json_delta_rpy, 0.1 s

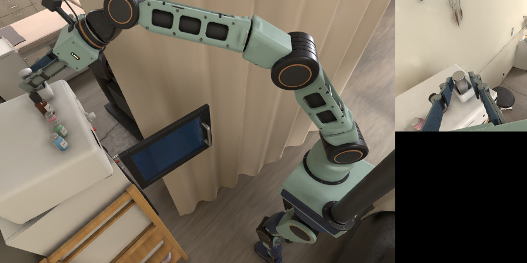R 603 541 1516, 55 73 -41, 80 -61 0, 43. Camera 12 549 1835, 48 -37 -80, -70 -71 -9

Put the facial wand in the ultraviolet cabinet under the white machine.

{"arm": {"grip": 0.02}}
